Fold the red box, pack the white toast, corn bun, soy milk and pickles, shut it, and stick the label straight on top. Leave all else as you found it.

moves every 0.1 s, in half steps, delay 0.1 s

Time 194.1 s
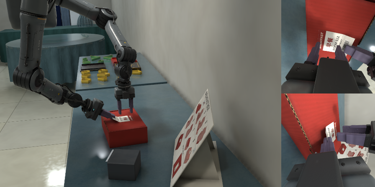C518 R459651633583553520551415512000e387575558 L474650636499600500403499476047e451535690

L502520501
L500512500
L498508499
L498506499
L498508499
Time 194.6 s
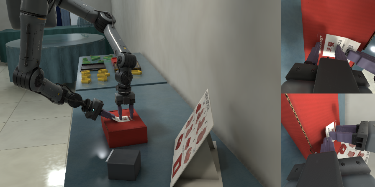C518 R459651633582553520552415512000e387575558 L474654636500600500403500476047e450537688

hold
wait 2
R499496502500500500514
hold
R499492502
R499490502
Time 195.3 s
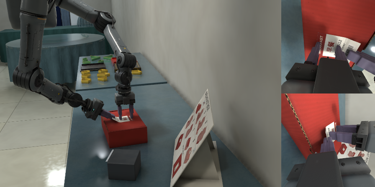C518 R459651633582554520552416513000e387575557 L474654636500600500403500476047e450537689

R497490501
R491496499
R482498495
R478500490 L498506499
R470498487 L498496499
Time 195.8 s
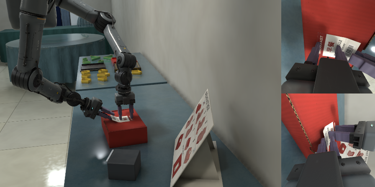C518 R457649632582553520552415512014e385575556 L474654636500600500403500476047e450537688

R465492481 L496488499
R480482459 L482492495
R501474435e498494428 L471504492
R514470420e507490415 L477510491
R516470416498500499540e507486412 L492510497
